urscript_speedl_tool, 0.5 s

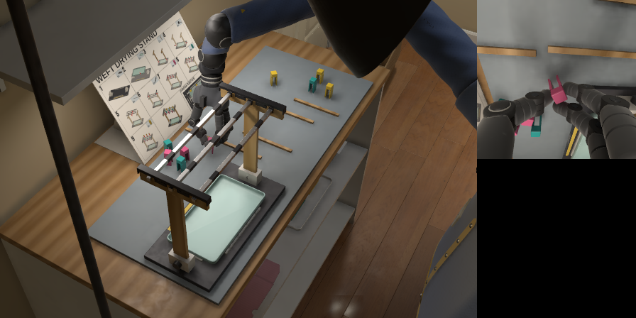R -83 1252 1312, -5 96 -29, 87 -10 -48, 5, tips 0 -16 176, 15 18 178, -15 5 176. Base. Camera 1318, 0 71 70, 100 0 0

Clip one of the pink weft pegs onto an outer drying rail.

speedl(in_tool([-0.135, -0.054, -0.171, 0.50, -0.02, 0.15]), a=5)
rq_move(255)
set_thumb([0.000, 0.000, 0.000])
set_index([0.000, 0.000, 0.000])
set_middle([0.000, 0.000, 0.000])
set_base([0.000, 0.000, 0.000])
